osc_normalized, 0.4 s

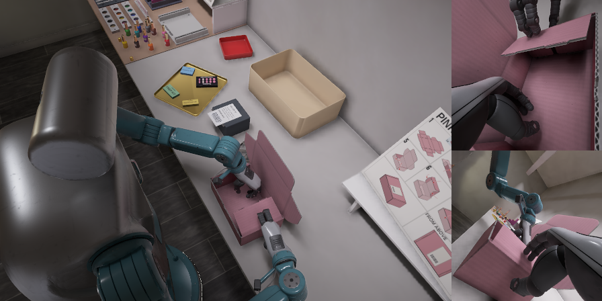R 432 -158 80, 22 56 -80, 20 77 60, 48, tips 15 16 124, 22 79 122, 4 78 125. L 457 0 21, -14 11 -98, -74 65 18, 22, tips 15 -29 124, 21 -65 126, 4 -66 126. Base. Camera 135 -437 1030, 28 51 -81, 88 -48 1

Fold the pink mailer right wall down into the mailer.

[0.039, 0.104, -0.015, -0.135, -0.131, -0.001, -0.27, -0.001, -0.017, 0.000, -0.007, -0.021, 0.026, 0.000, 0.027, 0.000, 0.000, 0.000, 0.000, 0.000, 0.000, 0.000, 0.37, 0.000, 0.000, 0.000, 0.000, 0.000, 0.000, 0.003, 0.008, 0.001, 0.000, 0.000, 0.000]
